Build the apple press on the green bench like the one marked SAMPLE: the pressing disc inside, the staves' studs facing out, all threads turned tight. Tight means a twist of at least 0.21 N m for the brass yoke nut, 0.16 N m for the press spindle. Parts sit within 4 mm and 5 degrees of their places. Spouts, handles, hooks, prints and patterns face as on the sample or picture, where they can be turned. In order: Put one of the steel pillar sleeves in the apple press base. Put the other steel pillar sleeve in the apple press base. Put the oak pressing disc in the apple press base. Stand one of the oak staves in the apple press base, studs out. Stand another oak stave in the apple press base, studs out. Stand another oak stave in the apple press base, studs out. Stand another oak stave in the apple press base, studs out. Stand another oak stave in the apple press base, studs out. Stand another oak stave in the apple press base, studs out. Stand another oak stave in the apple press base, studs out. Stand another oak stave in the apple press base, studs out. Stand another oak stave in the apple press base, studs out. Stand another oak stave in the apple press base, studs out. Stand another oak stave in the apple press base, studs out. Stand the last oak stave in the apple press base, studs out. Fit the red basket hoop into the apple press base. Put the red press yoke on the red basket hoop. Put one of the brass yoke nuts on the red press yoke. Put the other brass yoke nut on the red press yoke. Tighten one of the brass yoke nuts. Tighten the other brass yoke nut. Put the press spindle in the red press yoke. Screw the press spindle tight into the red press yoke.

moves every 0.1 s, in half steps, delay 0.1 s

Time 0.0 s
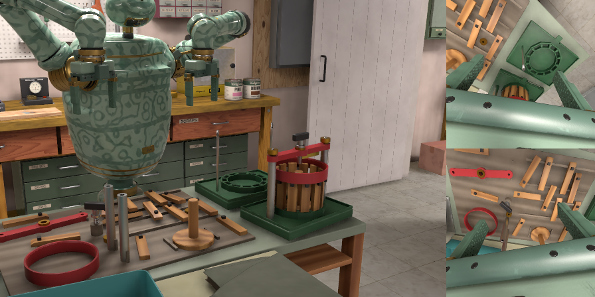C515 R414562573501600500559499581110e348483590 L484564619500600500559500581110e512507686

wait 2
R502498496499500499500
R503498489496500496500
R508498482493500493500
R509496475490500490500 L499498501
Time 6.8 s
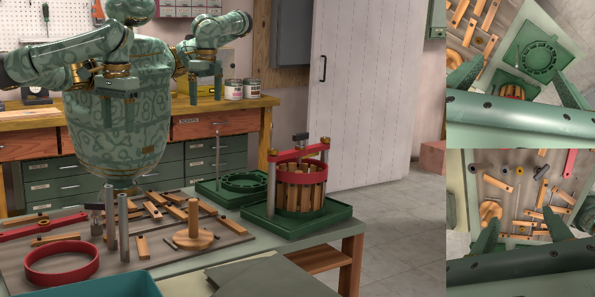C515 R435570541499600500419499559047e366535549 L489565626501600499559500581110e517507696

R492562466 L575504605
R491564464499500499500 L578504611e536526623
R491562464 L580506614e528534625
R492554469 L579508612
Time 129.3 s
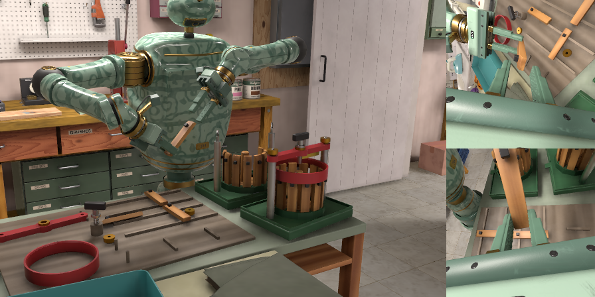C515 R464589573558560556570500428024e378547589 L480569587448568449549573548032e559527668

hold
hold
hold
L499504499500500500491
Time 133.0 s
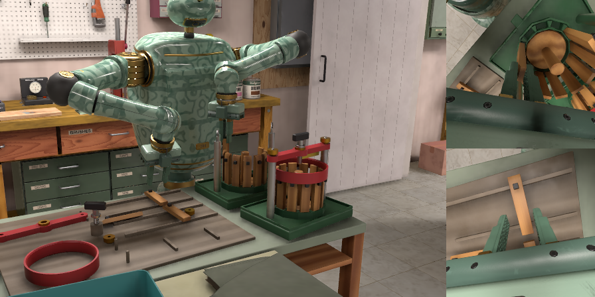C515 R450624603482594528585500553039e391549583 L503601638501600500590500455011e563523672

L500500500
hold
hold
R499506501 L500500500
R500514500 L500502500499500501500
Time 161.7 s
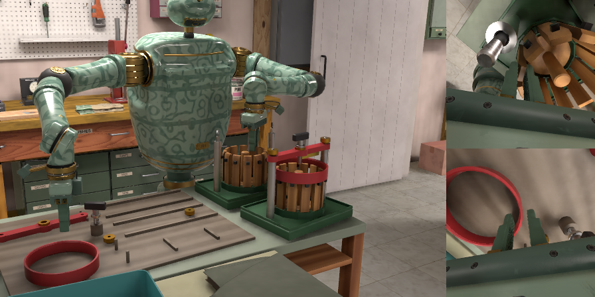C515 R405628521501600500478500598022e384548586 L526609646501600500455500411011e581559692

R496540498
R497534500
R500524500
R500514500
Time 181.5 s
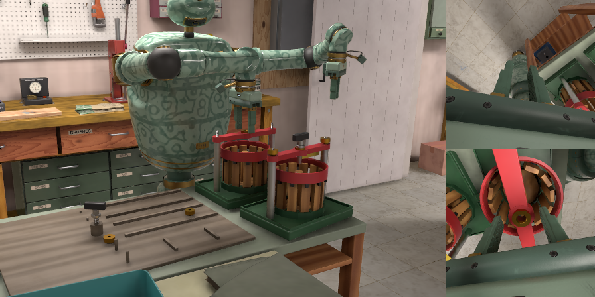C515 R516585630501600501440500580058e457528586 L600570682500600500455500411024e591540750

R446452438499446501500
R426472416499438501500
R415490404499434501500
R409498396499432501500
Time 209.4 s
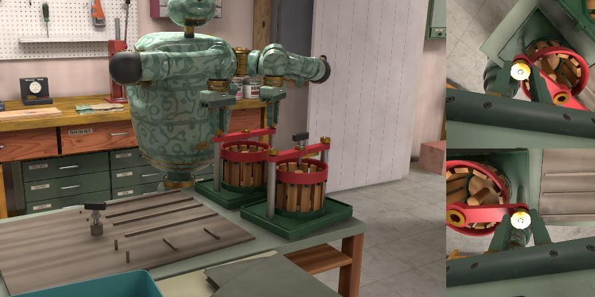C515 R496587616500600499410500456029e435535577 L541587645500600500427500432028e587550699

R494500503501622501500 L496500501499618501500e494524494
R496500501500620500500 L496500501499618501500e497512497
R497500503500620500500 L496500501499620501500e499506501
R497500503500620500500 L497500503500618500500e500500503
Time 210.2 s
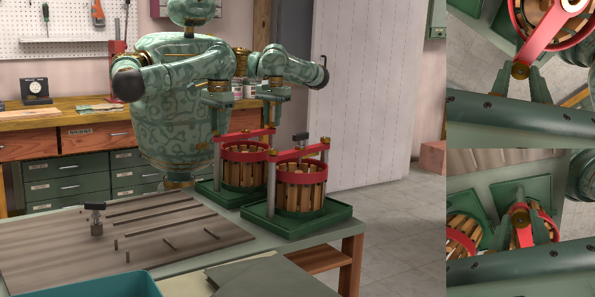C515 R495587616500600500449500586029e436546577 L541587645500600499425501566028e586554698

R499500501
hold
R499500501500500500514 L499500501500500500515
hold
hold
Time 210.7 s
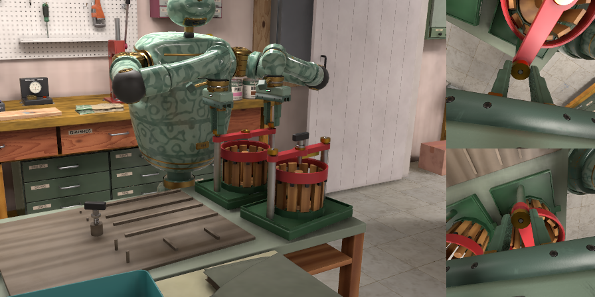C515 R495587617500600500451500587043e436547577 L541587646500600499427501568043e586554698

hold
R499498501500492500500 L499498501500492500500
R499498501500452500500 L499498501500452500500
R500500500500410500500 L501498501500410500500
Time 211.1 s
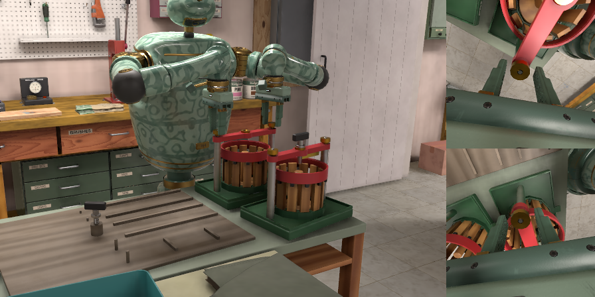C515 R495587617500600500446500584043e436545577 L541587646500600500423500564043e586552699

R500500500500388500500 L501498501500388500500
R500498500500384500500 L500498500500382500500
R500498500500384500500 L499498501500384500500
R500498500500382500500 L499498501500384500500e503462506
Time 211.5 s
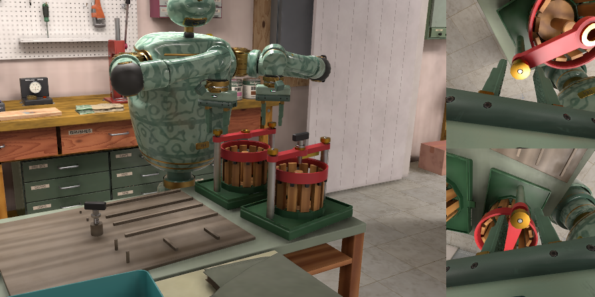C515 R495587617500600500402500521043e435539577 L541587646500600500401500489043e587542700

R499498501500382500500 L499498501500384500500
R499498501500384500500 L500500500500384500500
R500500500500384500500 L500498500500384500500
R500500500500382500500 L499498501500382500500
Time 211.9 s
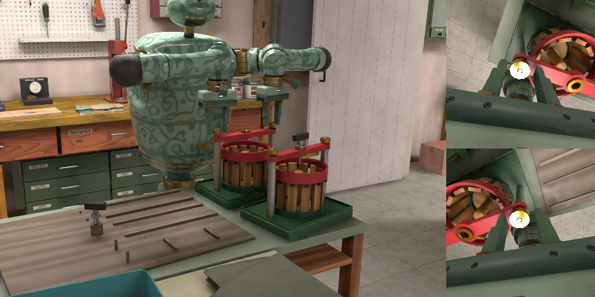C515 R495587617499600500427499432043e435534578 L541587646500600500451500413043e587534701

R500498500500384500500 L499498501500382500500
R499498501500384500500 L499500501500382500500
R499498501500382500500 L500498500500384500500
R499498501500384500500 L500498500500384500500
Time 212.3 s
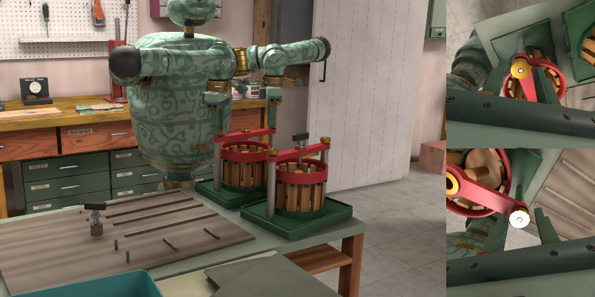C515 R495587617500600499491499400043e434529578 L541587646500600499523499403043e586525702

R499500501501382501500 L500498500500382500500
R500500500501382501500 L499500501500382500500
R500498500500384500500 L499500501501384501500
R500498500500384500500 L500498503501384501500
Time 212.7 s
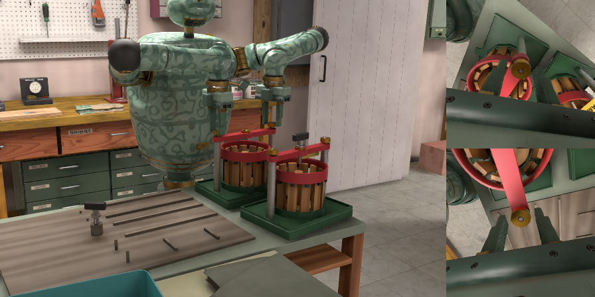C515 R495587617500600500577500436043e434525579 L541587646500600500593500462043e583516702

R499498501500384500500 L499498501500384500500
R499498501500382500500 L499498501501384499500
R499500501500382500500 L500498500500384500500
R500500500500384500500 L500498500500384500500
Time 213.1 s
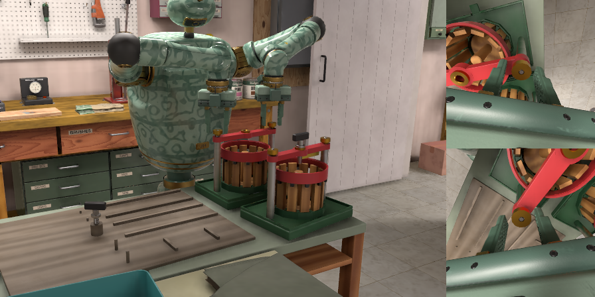C515 R495587617500600500599500515043e433521580 L541587646500600500590500544043e579507702

R501500501501384501500 L499500501500384500500
R500498500499382501500 L499500501500382500500e473466495
R499498501500382500500 L499498501500382500500e482476498
R499498501500390500500 L500498500500390500500
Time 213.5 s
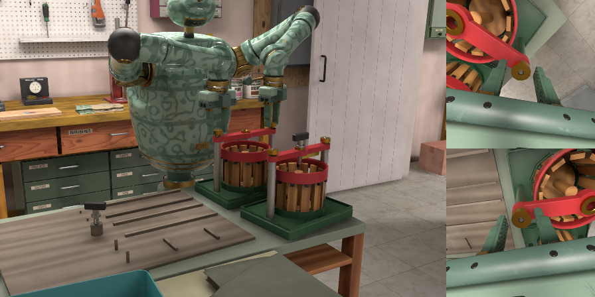C515 R495587617500600500555500584043e434518581 L541587646500600500526500596043e573500702

R500498500500430500500 L501498501500430500500
R500500500499472501500
R500500500
R500500500500500500500
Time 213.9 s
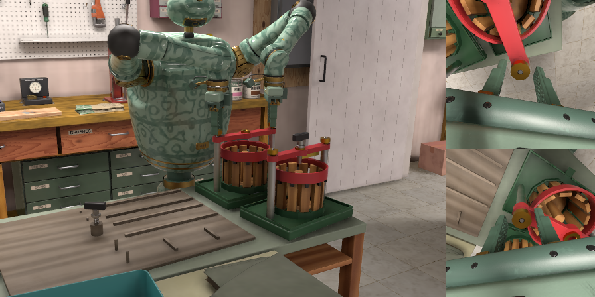C515 R495587617500600500526500597043e434517581 L541587646500600499496501600043e571497701

R499498501 L499500501
R499498501500500500460 L497500500500500500460
R499498501500500500460 L499500501500500500460
R500500500500500500462 L500498500500500500465
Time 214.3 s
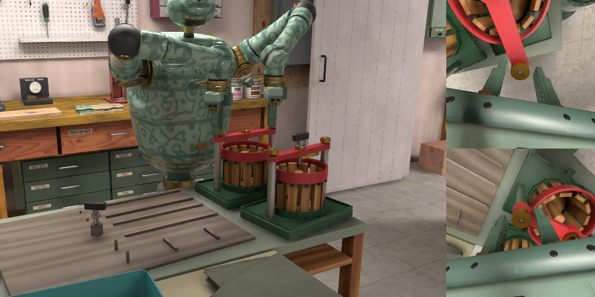C515 R495587617500600500526500597029e434517581 L541587646500600499496501600028e571497701

hold
R499500499500510500500 L501498501500508500500
R499500499500548500500 L500498500500546500500
R499500499500590500500 L500498500500590500500
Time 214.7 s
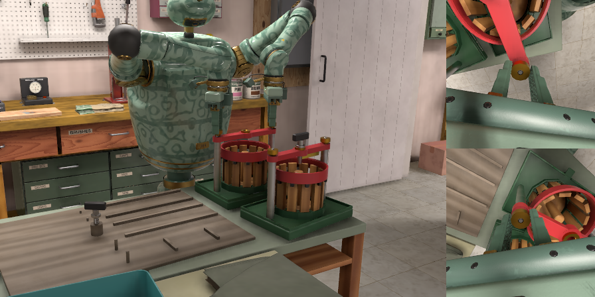C515 R495587617500600500538500592029e434518581 L541587646500600500509500600028e572499701

R499500499500612500500 L500498500500612500500
R500500497500618500500 L500498500500616500500
R499500496500618500500 L500498500500614500500
R499500496499618499500 L499498499500616500500
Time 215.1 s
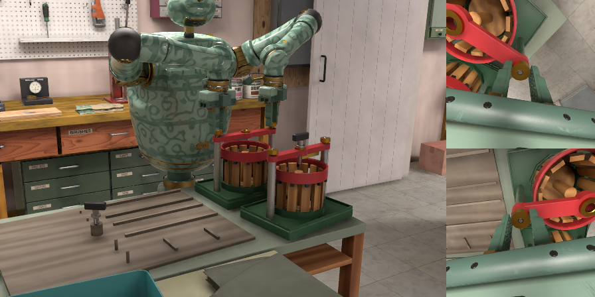C515 R495587617500600500589500546029e434521580 L541587646500600500571500570028e579508702

R499500496499618499500 L499498499499618501500
R497500497499618499500 L497498497499616501500
R497500497500620500500 L497498497499618501500
R496500496500618500500 L496498498500616500500
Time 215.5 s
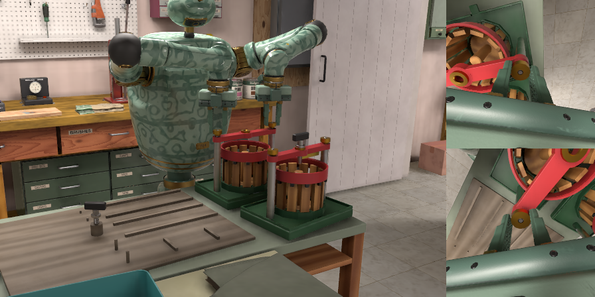C515 R496587617500600500594500465029e434524579 L541587646500600500600500494028e583517702

R496500496499620499500 L496498498500616500500
R496500496499620501500 L496498498500616500500
R494500497499618501500 L496498498499616501500
R494500497499620501500 L494498500499618501500
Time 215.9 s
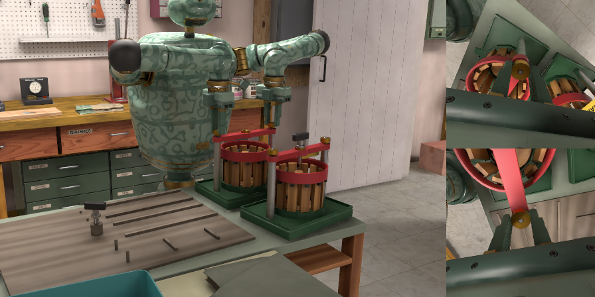C515 R496587617500600500526500404029e434528578 L541587646500600500554500416027e586526702

R494500497500620500500 L494498500500616500500
R494500497500618500500 L494498500500616500500
R494500497499618501500 L494498500499616501500
R494500500499618501500 L494498500499616501500
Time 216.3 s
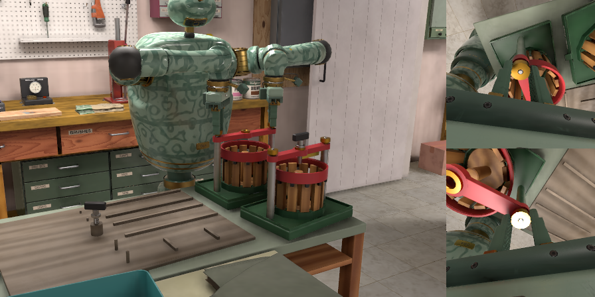C515 R496587617500600500446500416029e434533578 L541587646501600500473500404027e587534701

R494500500500618500500 L494498500500616500500
R494500500500618500500 L494498500501616501500e500548492
R494500500500618500500 L494498500500616503500
R496500501500618500500 L494498500499616501500
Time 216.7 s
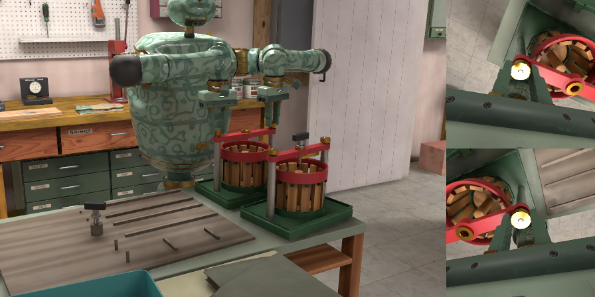C515 R496587616500600500401500484029e435538577 L541587645501600500411501455027e587543700

R496500501500618500500 L496498501499618501500
R497500500500616500500 L496498501499616501500
R497500500500616500500 L496498501500616500500
R499500501500618500500 L496498501501616501500
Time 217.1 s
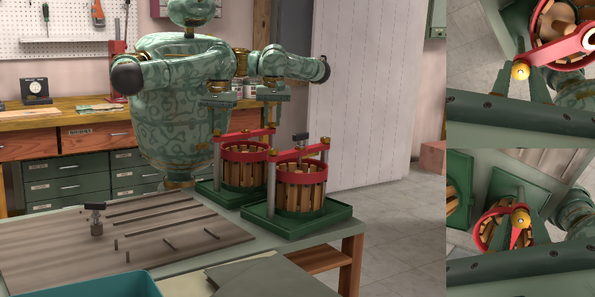C515 R495587616500600500416500555029e435544577 L541587645501600500404501527027e586551698

R499500501500618500500 L496498501501616501500e497518497
R500500500500608500500 L496498501500608503500
R500500500500570500500 L497498500501572501500
R500500500499528499500
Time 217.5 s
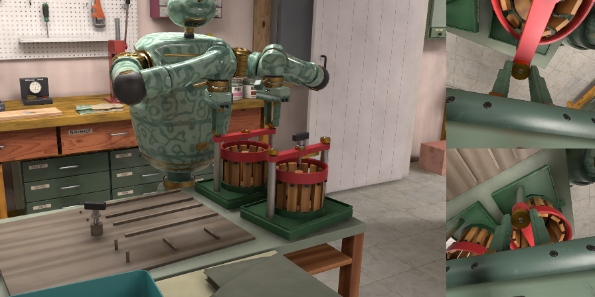C515 R495587617499600500480500598029e437549578 L541587646501600499451501587027e585556698

hold
hold
R500500500500500500514 L497498500500500500516
hold
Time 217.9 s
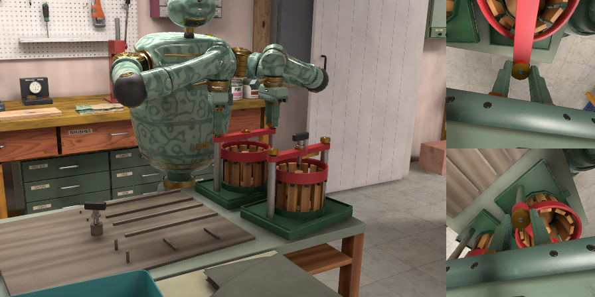C515 R495587617500600500485500599029e437549578 L541587646501600500456501590027e585556698

hold
L499498501501498501500
R499500501499492499500 L500500503501490501500
R500500500500452500500 L500500503500452500500
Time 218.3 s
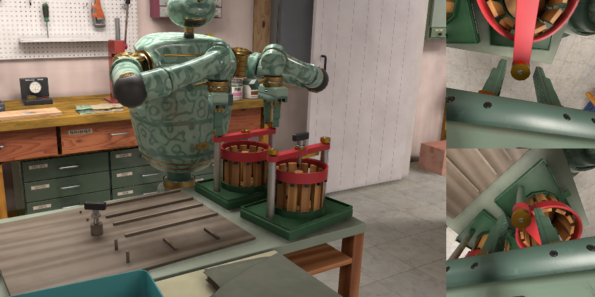C515 R495587616500600500485500599043e437549578 L541587645500600500455500590043e585555698

R500498500500410500500 L500500500500410500500
R499498501500388500500 L500498500500388500500
R499498501500384500500 L499498501500384500500
R499498501500382500500 L500498503500384500500
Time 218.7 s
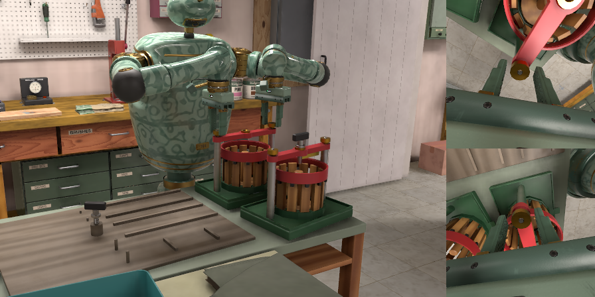C515 R495588616500600500429500571043e436543577 L541587645500600500411500545043e587547699

R499498501500382500500 L500498500500384500500
R499498501500384500500 L500498500500382500500
R499500501500384500500 L499498501500382500500
R500500500500382500500 L499498501500382500500e497464503
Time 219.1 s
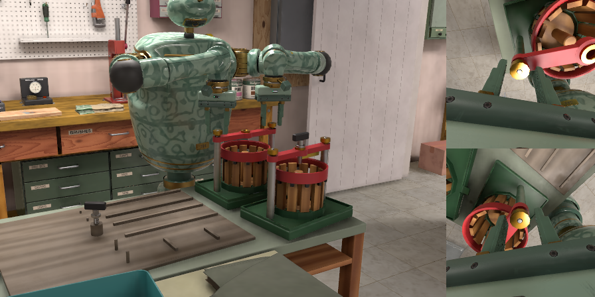C515 R495587616500600500400500494043e435537577 L541587645500600500407500463043e588537701

R500498500500384500500 L501498501501386499500
R500498500500382500500 L501500501501384499500
R499498501500384500500 L499500501500384500500
R499498501500384500500 L499498501500384500500
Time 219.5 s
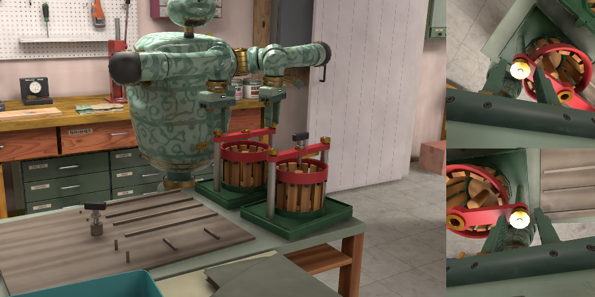C515 R495588617500600500447500415043e434532578 L541588646500600500476500403043e587530702

R499498501500384500500 L499498501500384500500
R499500501500382500500 L499498501500382500500
R500500500500382500500 L500498500500382500500
R500498500500384500500 L500498500500384500500
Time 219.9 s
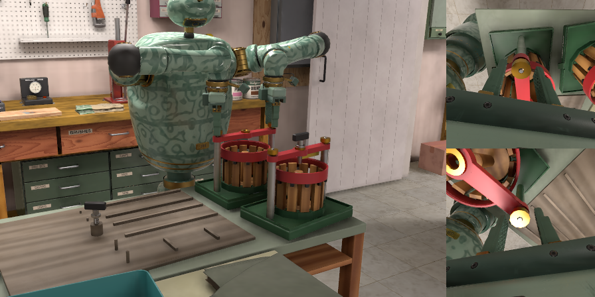C515 R495588617500600500518500402043e434528578 L541587646500600499548500412043e585521702

R499498501500382500500 L499498501501384499500
R499498501500382500500 L499500501501382499500
R499498501500382500500 L499498501500382500500
R500498500500382500500 L500498500500382500500
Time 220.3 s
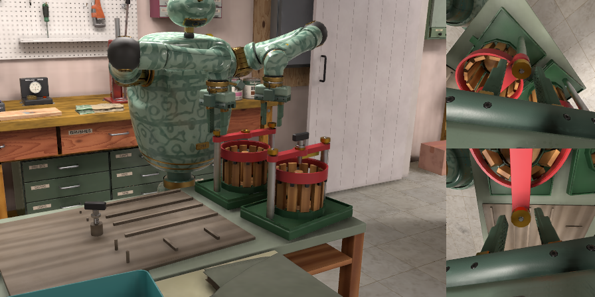C515 R495587617500600500586500448043e434524579 L541587646501600500597499477043e581512702

R501500501500382500500 L499498501500384500500
R500500500499384501500 L499500501500384500500
R499498501500384500500 L500500500500384500500
R499498501500384500500 L501498501500384500500e476466498
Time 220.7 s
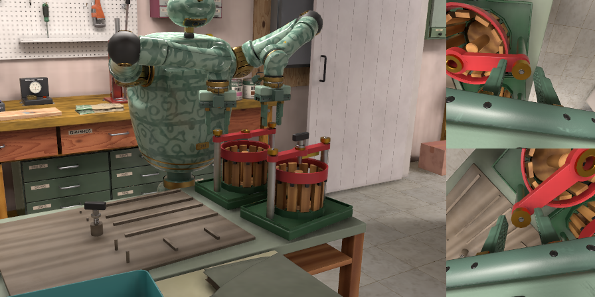C515 R495588617500600500595500530043e434521580 L541587646500600500582500558043e575503702

R500498500500390500500 L499498501500390500500e482476498
R499500501499430501500 L499498501500430500500
R499500501500472500500 L501500501500472500500
L500498500
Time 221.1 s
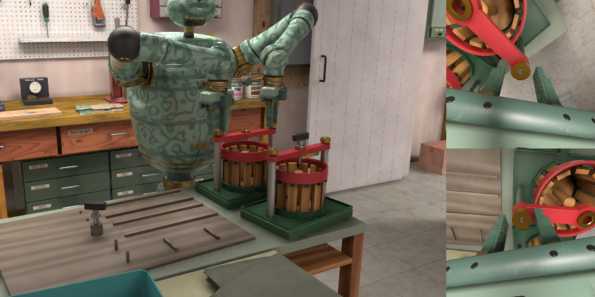C515 R495587617500600500559500581043e434519581 L541587646500600500531500595043e573499701

R500498500500500500500
hold
hold
R499500501500500500460 L499500501500500500460
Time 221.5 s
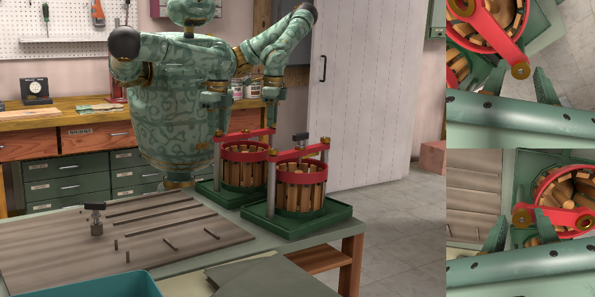C515 R495587617500600500559500581043e434519581 L541587646500600500532500595043e573499701

R499500501500500500460 L499500501500500500460
R499500499500502500470 L499500501500500500471
hold
R499500499500508500500 L500500500500508500500
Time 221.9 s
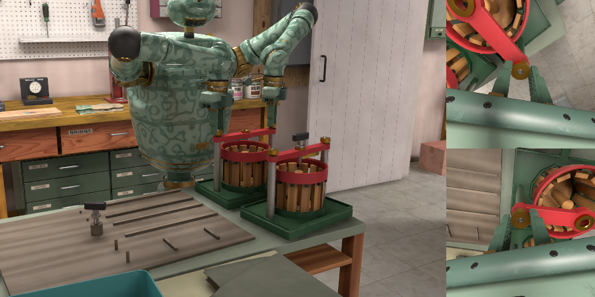C515 R495587617500600500559500581029e434519581 L541587646500600500532500595027e573499701

R499500499500546500500 L499500501500548500500
R499500499500590500500 L499500501500590500500
R499500499500614500500 L499500501500612500500
R497500497500618500500 L497498500500618500500
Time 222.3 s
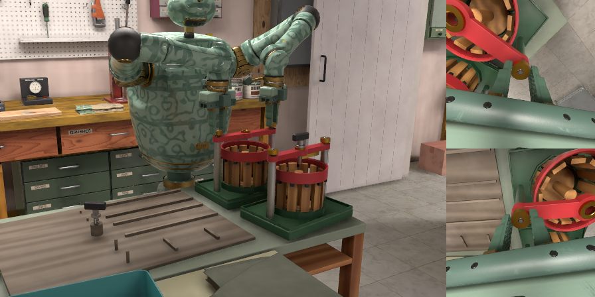C515 R496587617500600500587500550029e434521580 L541587646500600500568500573027e577505702

R497500497500620500500 L497498500500618500500
R497500497500620500500 L497498500499616501500
R497500497500620500500 L497498500500618500500
R496500498500618500500 L496498498500618500500
